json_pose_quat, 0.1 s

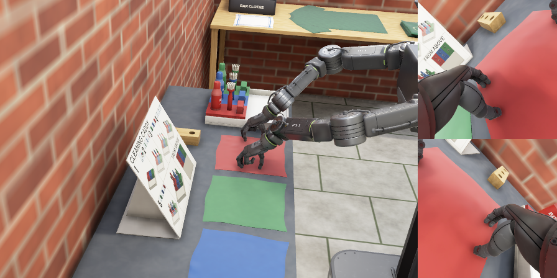R 632 -102 13, 0 1 -100, 100 0 0, 51, tips 13 8 105, 20 71 105, 5 72 105, -8 34 56, -18 33 50. L 631 98 12, 0 0 -100, -100 0 0, 53, tips 12 -7 104, 20 -72 105, 5 -72 105, -9 -34 56, -18 -33 50. Base. Camera 633 1631 996, 9 -86 -50, -99 -13 4
{"right": {"position": [0.632, -0.102, 0.013], "rotation": [0.001, -0.706, -0.708, -0.003], "gripper": 0.051, "thumb": [0.013, 0.008, 0.105], "index": [0.020, 0.071, 0.105], "middle": [0.005, 0.072, 0.105], "ring": [-0.008, 0.034, 0.056], "little": [-0.018, 0.033, 0.050]}, "left": {"position": [0.631, 0.098, 0.012], "rotation": [0.001, 0.707, -0.707, 0.002], "gripper": 0.053, "thumb": [0.012, -0.007, 0.104], "index": [0.020, -0.072, 0.105], "middle": [0.005, -0.072, 0.105], "ring": [-0.009, -0.034, 0.056], "little": [-0.018, -0.033, 0.050]}, "base": [0.000, 0.000, 0.000]}

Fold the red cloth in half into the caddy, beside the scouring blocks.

{"right": {"position": [0.632, -0.102, 0.010], "rotation": [0.003, -0.707, -0.708, -0.002], "gripper": 0.052, "thumb": [0.013, 0.007, 0.105], "middle": [0.005, 0.071, 0.105]}, "left": {"position": [0.631, 0.099, 0.008], "rotation": [0.002, 0.707, -0.707, 0.000], "gripper": 0.052, "index": [0.019, -0.071, 0.105], "ring": [-0.009, -0.033, 0.055], "little": [-0.018, -0.033, 0.049]}}
